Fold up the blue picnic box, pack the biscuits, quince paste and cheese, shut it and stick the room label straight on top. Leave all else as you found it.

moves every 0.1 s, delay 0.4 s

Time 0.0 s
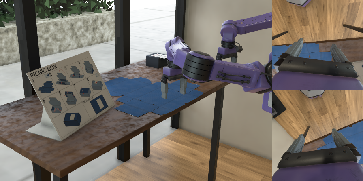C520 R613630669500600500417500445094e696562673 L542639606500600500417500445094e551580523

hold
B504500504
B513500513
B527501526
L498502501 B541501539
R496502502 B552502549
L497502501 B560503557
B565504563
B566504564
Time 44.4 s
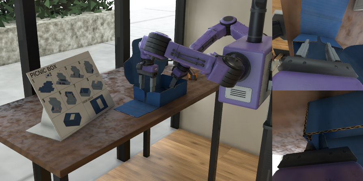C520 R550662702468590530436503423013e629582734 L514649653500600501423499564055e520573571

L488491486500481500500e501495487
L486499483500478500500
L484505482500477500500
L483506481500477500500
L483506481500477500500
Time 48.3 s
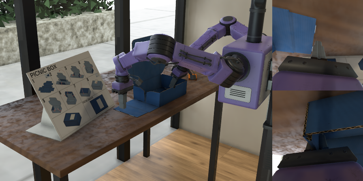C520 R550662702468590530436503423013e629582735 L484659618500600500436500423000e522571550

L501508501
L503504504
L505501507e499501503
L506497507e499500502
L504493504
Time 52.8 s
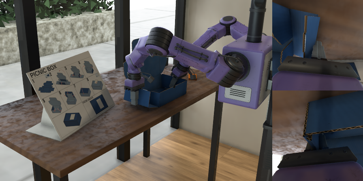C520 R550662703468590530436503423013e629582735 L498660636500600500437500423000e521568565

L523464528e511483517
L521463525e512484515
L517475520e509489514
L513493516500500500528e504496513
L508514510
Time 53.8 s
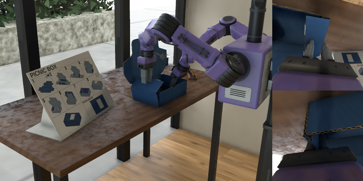C520 R550662702468590530436503423013e629582734 L513640654499600500437499423039e528558576

L498529504511500513500e499501497
L494531499510500515478e500500497
L490535498510500515500e502498502
L491523501511501515490
L493510499510501517491
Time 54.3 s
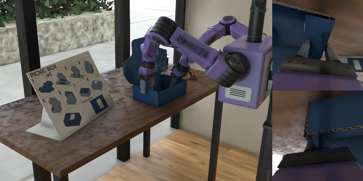C520 R550662702468590530436503423013e628581734 L514652656493600507437501423048e526561578

L494507497508501517500
L494504497504500513500
hold
hold
hold
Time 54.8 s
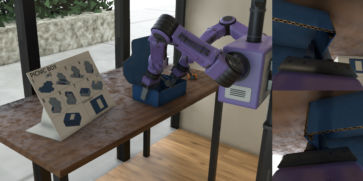C520 R550662702468590530436503423013e628582734 L511662656472593523436500423023e528559577

hold
L497501499499500501477
hold
hold
hold
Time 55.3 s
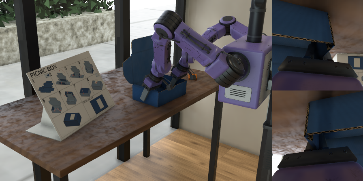C520 R550662702468590530436503423013e628581734 L510662655464590526436497423023e530556580

hold
hold
hold
R502501505502499499513 L496500496499499501512
R502502509 L494501494
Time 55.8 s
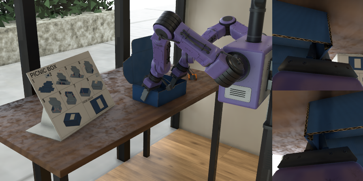C520 R550663702468590530436503423013e628582734 L510662655465590526436498424015e530556579

R502503509 L495503494
R501506507 L496505497
R501509505500500500500 L497508498
R500512504 L497511498
R500515504 L497513498
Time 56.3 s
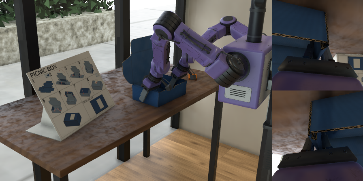C520 R550663704468590530437504423027e629582735 L509663654465590526436498423028e530556578

R500516504 L497515499
R500517504 L498516499
R499517504 L498516501
R498518503 L498516501
R498519503 L499516502501500502500
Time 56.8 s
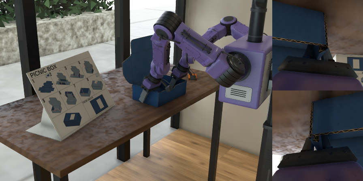C520 R550664704468590530437503423027e629582735 L509664654465590525436497423027e529556579

Re496509500 L498516502
hold
R497517504
hold
hold
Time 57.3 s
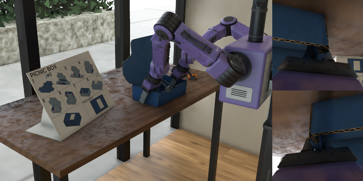C520 R550665703469591528437502423026e629583735 L510665654467591525436498423026e529557581

hold
R496502502502501501504 L499500504501499502504
R495487499499501500500e502494499 L501485505500499499500e502493492
R497469497495501496500e505486499 L503467503496499495500e503490483
R502453495492501490500e506479497 L505451499492498491500e503489480
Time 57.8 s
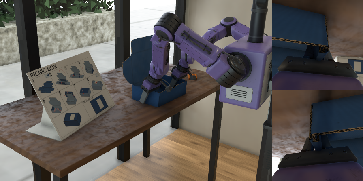C520 R550665703469591527437502422026e629583735 L510665654468591525436499423026e529558580

R508444491488501486500e505474495 L509443493488499486500e504490482
R509446490487500484500e502476494 L511446493487500484500e503492489
R505462493490500488500e500484495 L507463496490501488500
L504482499495501493500
hold
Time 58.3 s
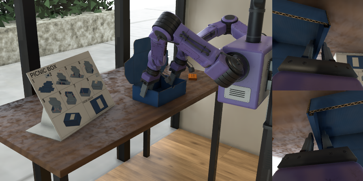C520 R550654702477595520437501423030e631580735 L511654654476595519437500422030e529556575

hold
hold
R501500500
hold
hold
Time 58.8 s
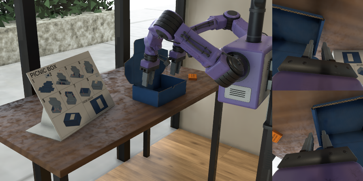C520 R552642700489599509437501423030e631574733 L513642653489599509436500423030e530554572

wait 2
R510496507499500498500 L495490489498500498500
R521492514497501497500 L489479477496501496500
R533486522495501494500 L482467464495501494500
R539484523494501493500e538502510 L480462459494501493500
R536485522494501493500e534503508 L481464462495501493500
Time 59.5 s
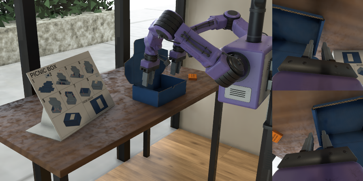C520 R552642700489599509437501423030e632574733 L514642653489599509436500423030e530554572

R528489517495501494500e526504506 L484472470495501495500
R516494511 L490484482
L495493491
R502500501 L498498497499500499500
hold
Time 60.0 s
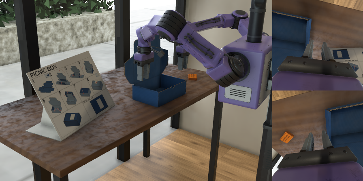C520 R565637708497600503436500423030e645574737 L507629639497600503436501424030e531552560

hold
hold
hold
R501499500
R502499500
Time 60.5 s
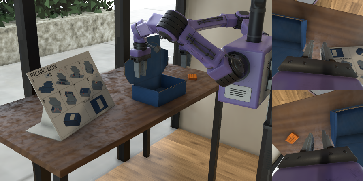C520 R569635711500600500435500424030e648574737 L504625635500600500435500424030e532552557

hold
hold
R501500500
hold
hold
R500499500 L501499500
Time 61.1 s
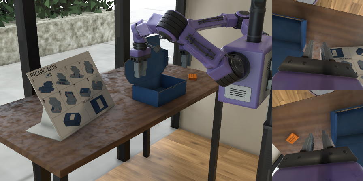C520 R569635711500600501435500424030e649574737 L504625635500600500435500424030e532552557

R500495500e499495500 L501495500e499497499
R500488500e499488500 L500488500e499491499
R500480500e499480500 L500481500e499482500
R500474500e500475500 L500474500e500476500
R500468500e500471499 L500468500e502472500
R500470500e500472499 L500469500e502473500
R500472500e500474499 L500472500e501474500
R500475499e499475500 L500475500e500475500
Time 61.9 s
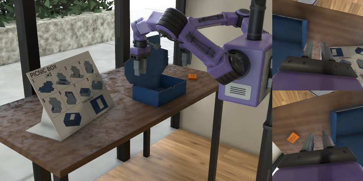C520 R570631711500600501435500424030e649571737 L504622635500600500435500424030e532549557

R500475500e500474500 L500475500e500474500
R500475500e500474500 L500474500e500474500
R501476500e500475500 L501476500e500475500
R500475500e500476500 L501476500e500475500
R500475500e499476500 L500476500e500475500
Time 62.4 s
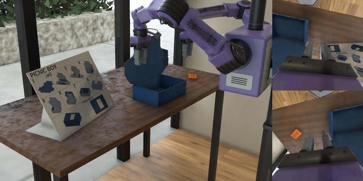C520 R569619711500600501435500424030e649559737 L505609635500600500435500424030e532538557

R500474500e499475500 L500474500e500475500
R500475499e500474500 L500474500e500475500
R500476499e500475500 L500476500e499475500
R500475500e499474500 L500475499e499474500
R500477500e499475501 L500477499e499474500
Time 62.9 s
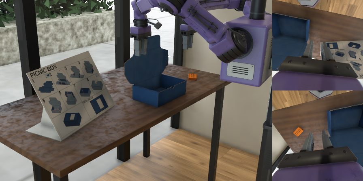C520 R569608711500600501435500424030e649548737 L505598635500600500435500424030e532527557

R500481500e499478501 L500481500e498477500
R501489500e499486501 L500489500e498485501
L500495500e499493500
Le500499500
R500499500
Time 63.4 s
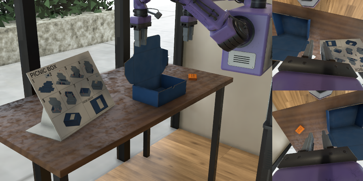C520 R569597711500600501435500424030e649537737 L505587635500600500435500424030e532515557

hold
hold
hold
B500500503
B500500512
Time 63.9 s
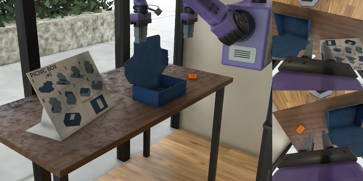C520 R570594711500600501435500424030e649533738 L505584635500600500435500424030e532512557

B500500526
R499499499 B500500541
R498499498 L499500497 B500500553
B500500563
R499500498 L500500497500499500500 B500500571
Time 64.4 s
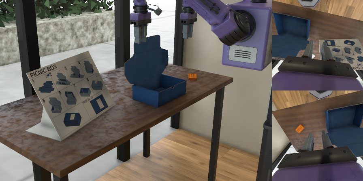C520 R568594710500600500437500423030e648533738 L504584632500600500437500423030e532512556

B500500577
R500500499 B500500580
B500500581
B500500579
B500500574
